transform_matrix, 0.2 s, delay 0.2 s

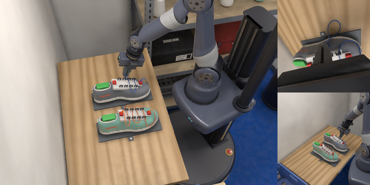R 338 -233 119, 28 -8 -96, -92 27 -29, 4. Base. Camera 706 562 1239, -27 -49 -83, -88 48 0
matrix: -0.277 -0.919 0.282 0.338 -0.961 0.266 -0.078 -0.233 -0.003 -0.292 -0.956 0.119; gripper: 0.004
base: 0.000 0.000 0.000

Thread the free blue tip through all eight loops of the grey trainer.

matrix: -0.277 -0.918 0.282 0.341 -0.961 0.266 -0.079 -0.255 -0.002 -0.293 -0.956 0.124; gripper: 0.000
